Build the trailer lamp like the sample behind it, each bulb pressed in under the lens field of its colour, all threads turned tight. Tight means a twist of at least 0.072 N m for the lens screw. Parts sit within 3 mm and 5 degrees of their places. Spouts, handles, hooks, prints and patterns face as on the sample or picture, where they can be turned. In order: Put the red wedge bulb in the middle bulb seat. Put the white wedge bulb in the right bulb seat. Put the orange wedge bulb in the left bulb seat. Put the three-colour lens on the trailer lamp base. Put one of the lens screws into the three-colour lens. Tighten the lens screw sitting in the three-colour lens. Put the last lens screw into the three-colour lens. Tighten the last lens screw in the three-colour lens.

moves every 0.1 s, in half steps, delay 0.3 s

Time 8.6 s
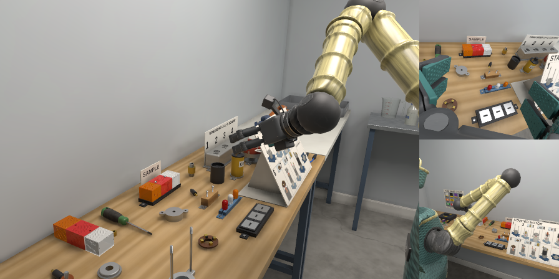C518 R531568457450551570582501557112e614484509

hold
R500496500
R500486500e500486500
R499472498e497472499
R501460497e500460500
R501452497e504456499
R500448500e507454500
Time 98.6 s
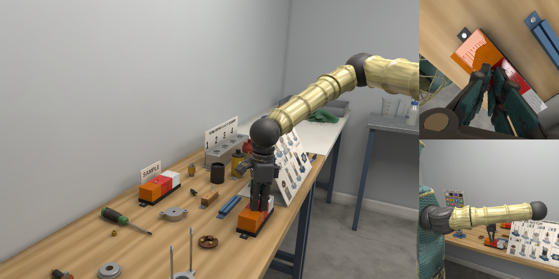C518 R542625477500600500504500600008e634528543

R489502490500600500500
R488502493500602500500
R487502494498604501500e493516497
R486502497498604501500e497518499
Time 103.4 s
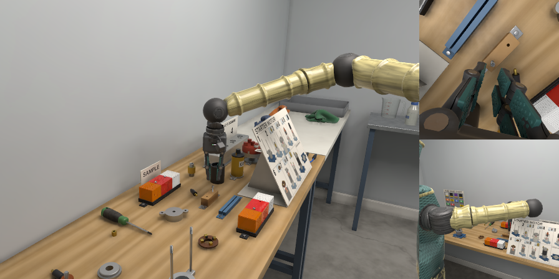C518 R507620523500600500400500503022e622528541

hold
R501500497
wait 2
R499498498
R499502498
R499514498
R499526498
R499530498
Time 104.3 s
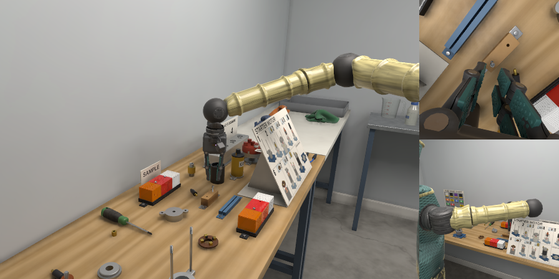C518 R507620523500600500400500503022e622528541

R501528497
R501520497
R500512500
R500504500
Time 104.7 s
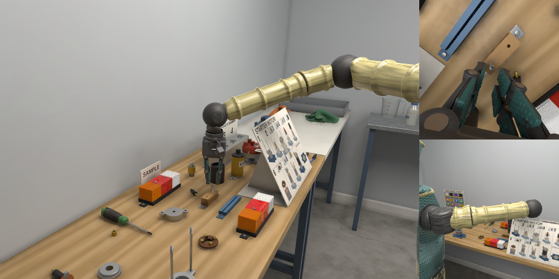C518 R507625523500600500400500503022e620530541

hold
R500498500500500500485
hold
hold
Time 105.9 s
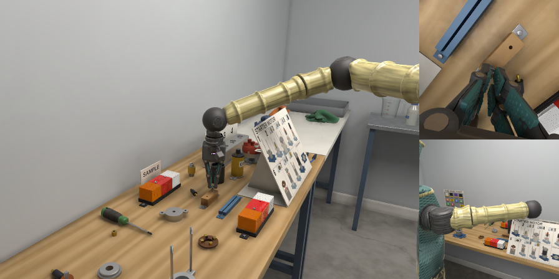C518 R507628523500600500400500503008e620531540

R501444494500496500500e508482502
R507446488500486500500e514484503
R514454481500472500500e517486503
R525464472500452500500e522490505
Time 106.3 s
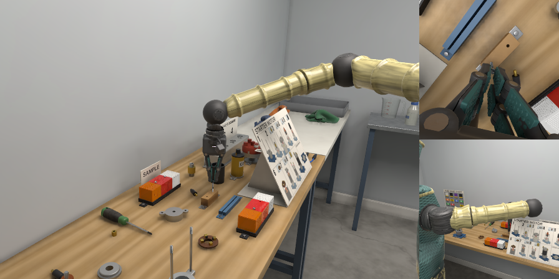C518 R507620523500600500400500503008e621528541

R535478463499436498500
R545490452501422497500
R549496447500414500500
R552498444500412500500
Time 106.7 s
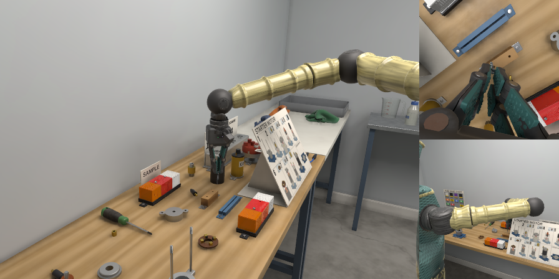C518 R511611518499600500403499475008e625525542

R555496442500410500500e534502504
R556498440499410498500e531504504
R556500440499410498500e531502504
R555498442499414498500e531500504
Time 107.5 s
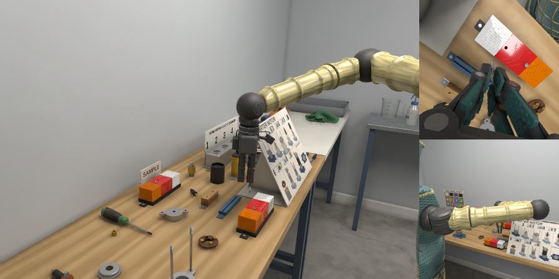C518 R535610494500600500498500400008e640524544

hold
R499498498499500498500
hold
R500500500
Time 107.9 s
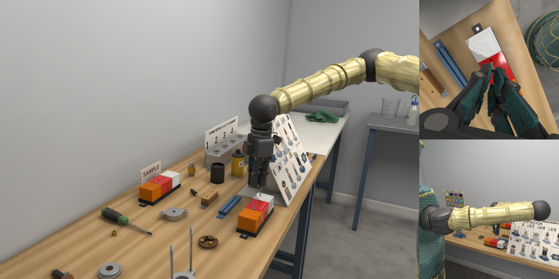C518 R541610488499600500531501405008e644524544

R501508502500502500500
R501518502500504500500
R500520500500504500500
R500518500500504500500
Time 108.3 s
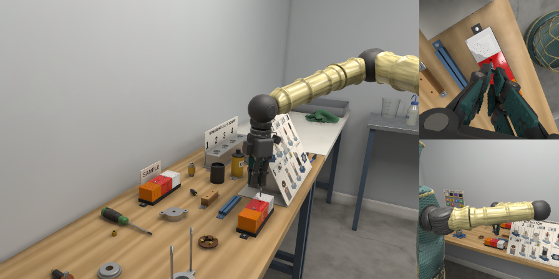C518 R541610488500600500531500405008e644524544

R502514499
R502510499
hold
R499502498
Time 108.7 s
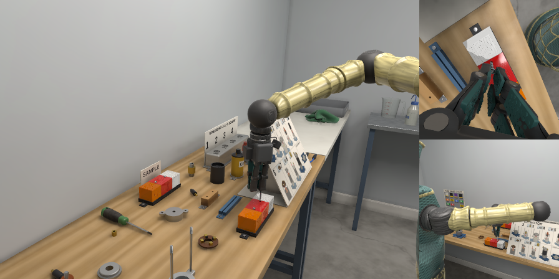C518 R541614488500600500528500404008e644525544

R499500498
hold
R500500500
R499508498
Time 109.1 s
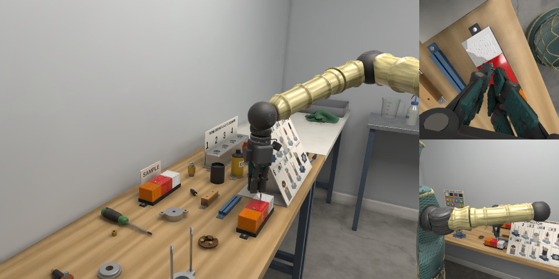C518 R541616488500600500528500404008e643525544

R499518498
R501526497
R501530497
R501528497
R499522498
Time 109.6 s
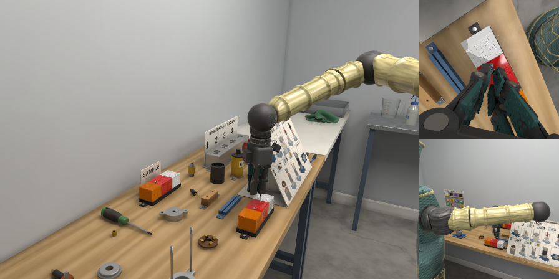C518 R541618488500600500528500404008e643526544

R500516500e497512499
R500510500e500512500
hold
R501500497
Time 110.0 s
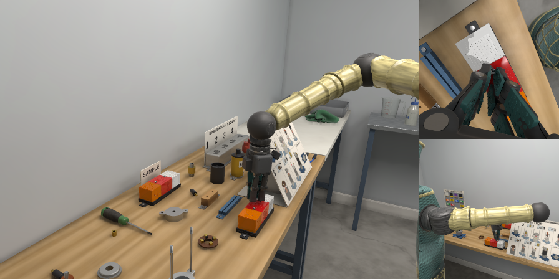C518 R541624488500600500528500404008e641528544

hold
hold
R501500504500544500500
R500498512500590500500
R502498513500608500500e511506502
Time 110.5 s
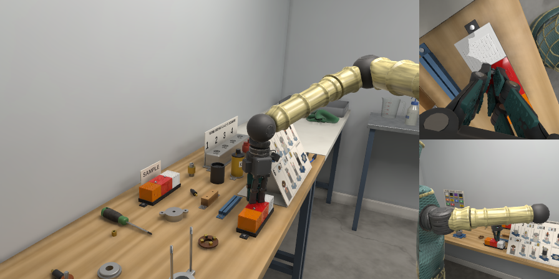C518 R541625488500600500528500404008e641529544

R506498513500608500500e514510500
R508498512500606500500
R511498510500606500500
R512498507500604500500
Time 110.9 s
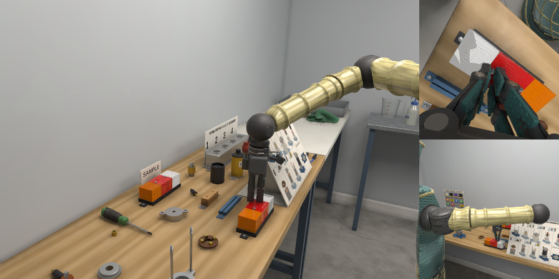C518 R541625491500600500476500403008e643530544

R514498503499602498500
R514498500499602498500
R515498497501602497500
R514498496502604499500
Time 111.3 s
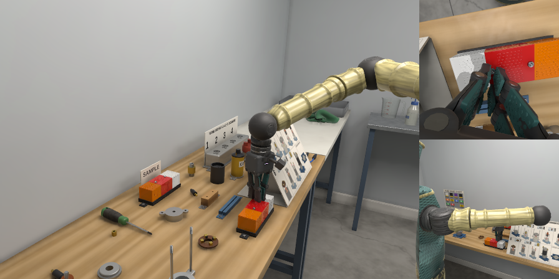C518 R543625493500600500414499449008e646531544

R514498493500602500500
R512498490500600500500
R510498489499598498500
R507498486499598498500
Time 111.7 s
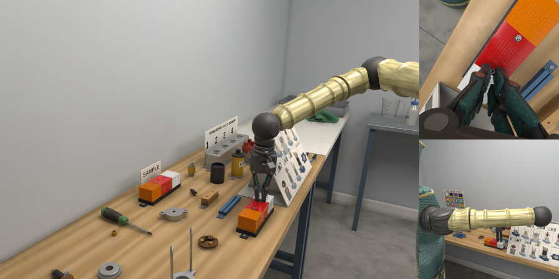C518 R546625494500600500403500523008e649530544

R506498484500598500500
R503498483500598500500
R501498483498598501500
R499498484498598501500
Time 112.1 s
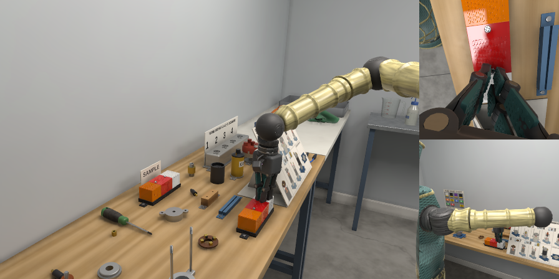C518 R549625492501600500445500583008e651531544

R495498484498598501500
R493498486500598500500
R490498488500598500500
R488498489498598501500
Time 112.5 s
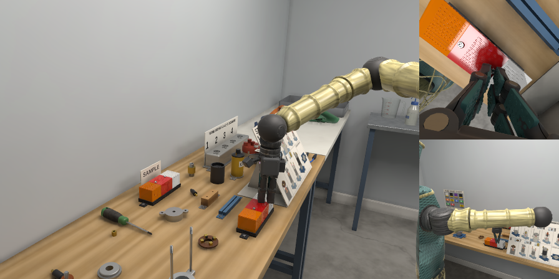C518 R550625489500600500515500599008e650531544

R486498490498600501500
R486498493500602500500
R485498495500602500500
R484498498501602502500
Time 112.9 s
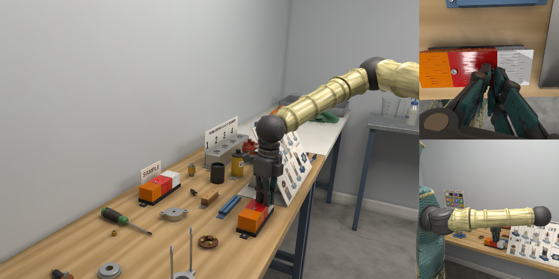C518 R548625486501600500578500563008e647531544

R484498501501602502500
R486498504500602500500
R487498506500600500500
R492498505501568502500e525576498
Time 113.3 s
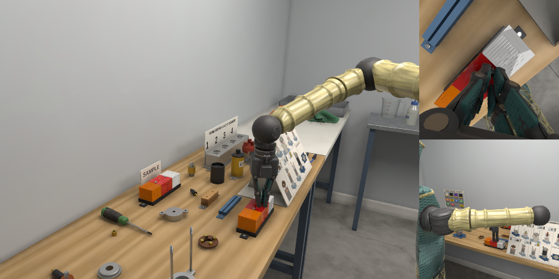C518 R545625485501600500600499491008e644531544

R497498502501528502500
hold
hold
R499498498500498500509
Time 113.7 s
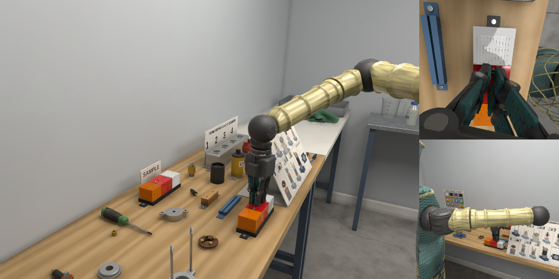C518 R542625486501600499574499432008e643535544

hold
hold
R502500499
R502500499501498502500
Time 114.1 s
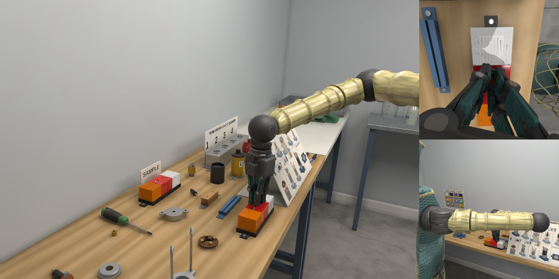C518 R542625486500600499571499429011e645541544

R504500495501466502500
R509498492500424500500
R512498492500402500500
R514500496500398500500e510494501
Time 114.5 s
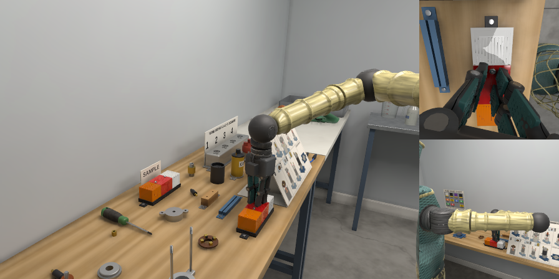C518 R542625487500600499571500430017e646541544

R513498498500398500500e513496501
R514498500500398500500e513492501
R514498503500398500500e512496500
R510500505500400500500
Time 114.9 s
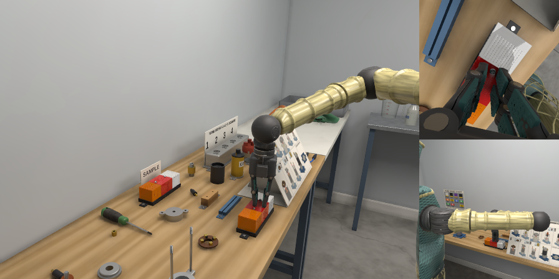C518 R545625485500600499599500488017e647539544

R510500508500400500500
R508500509500400500500
R507500510500402500500e510494501
R505498511500402500500e510496501
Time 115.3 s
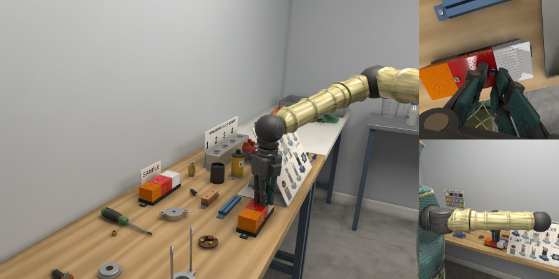C518 R548625486500600499580500560017e649538544

R500498512500402500500e508494502
R499498513500402500500e502496499
R498500511500402500500
R495500510500402500500
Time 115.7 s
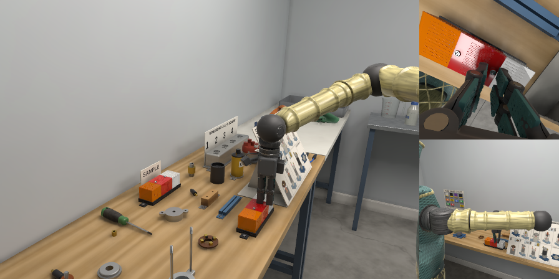C518 R549625489500600499519501598017e651536544

R492500510500402500500
R488498508500400500500e497494502
R489500505500398500500e494496502
R489500502500398500500e491494501
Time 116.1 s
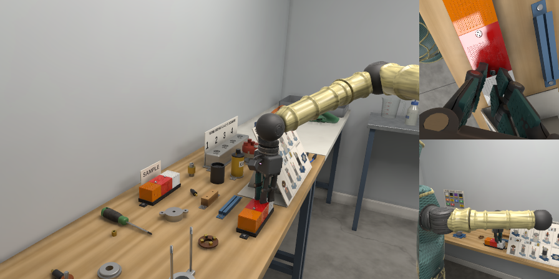C518 R549625491501600500448501585017e651534544

R487498502500398500500e488496500
R487498499500396500500
R486500497500396500500
R487500494501398502500
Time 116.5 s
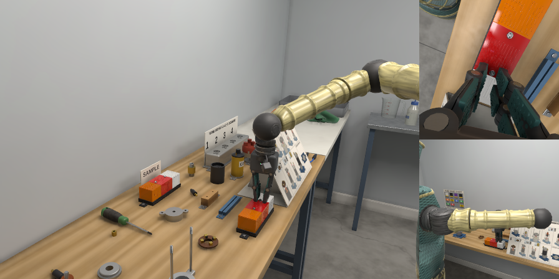C518 R546625493501600500403501526017e650533544

R490500492500398500500e487500499
R491498489500398500500
R492500488500396500500
R494500487500394500500
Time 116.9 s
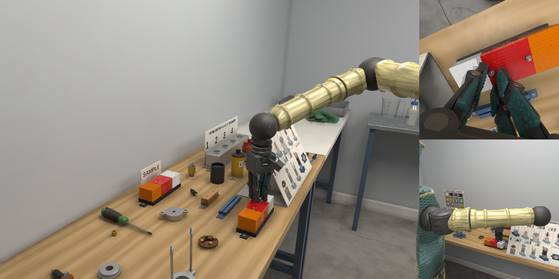C518 R543625493500600500413500451017e646531544

R498500487500394500500e493496500
R500500486500394500500e496500501
R501500490500424500500
R499500496500468500500
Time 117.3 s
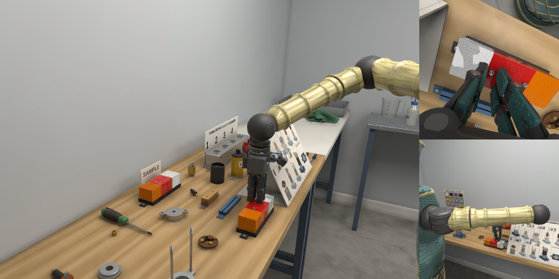C518 R542625490500600500473500404017e643530544

hold
R499500498500500500500
R500500500500500500490
hold
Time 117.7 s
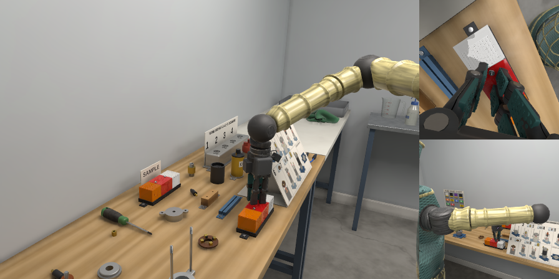C518 R542625489500600500527500404017e642529544

hold
hold
R501498497500502500500
R499498503500532500500
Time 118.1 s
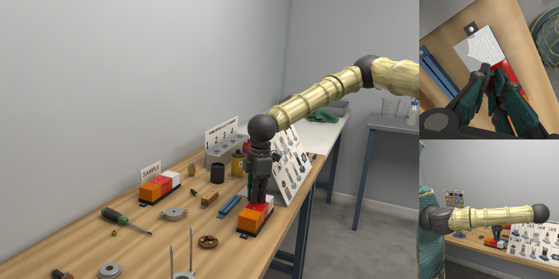C518 R542625489500600500527500404008e642529544

R500498507500576500500
R501498509500600500500e511508502
R504498509500606500500e513510501
R505498508500608500500
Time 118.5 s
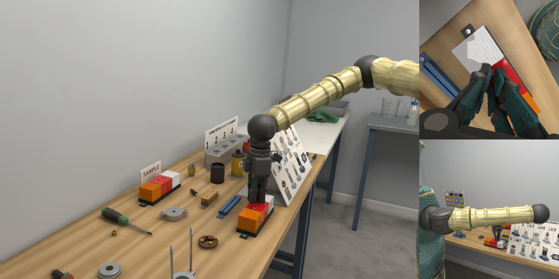C518 R542625489500600500510500400008e642529544

R507500507500606500500
R509500506500604500500
R511500502500602500500
R513500501499602498500
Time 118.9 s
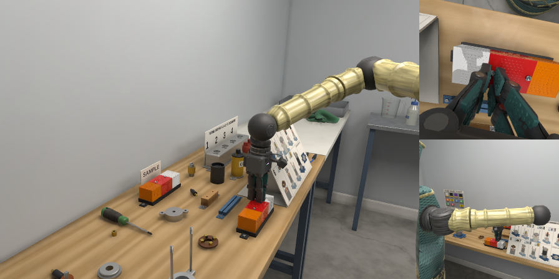C518 R543625492500600500435500424008e644531544

R512500500499602498500
R512498497502602499500
R510498493502602499500
R509500492499602498500
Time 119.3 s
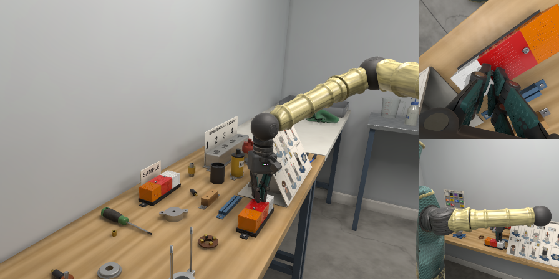C518 R545625493500600499400500490008e648531544

R508500490498600501500
R507500488500598500500
R506500487499598498500
R503500486500598500500
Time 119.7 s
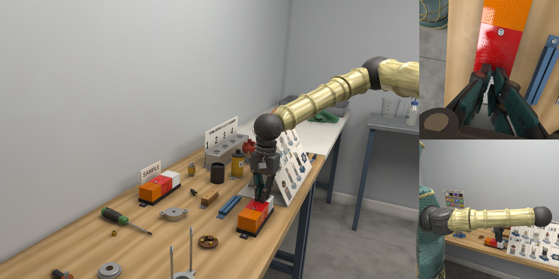C518 R548625492500600500421500562008e649531544

R500500486500598500500
R498500487498598501500
R496500486498598501500
R494500487500600500500
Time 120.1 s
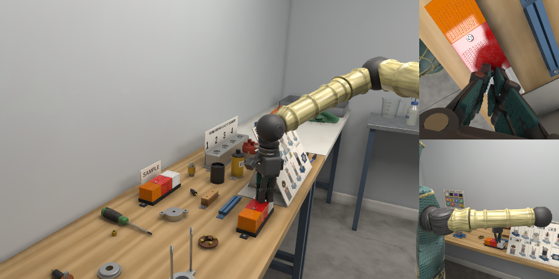C518 R549625490500600500483500599008e650531544

R492500488500600500500
R491500489500598500500
R489500490498598501500
R488500493498602501500
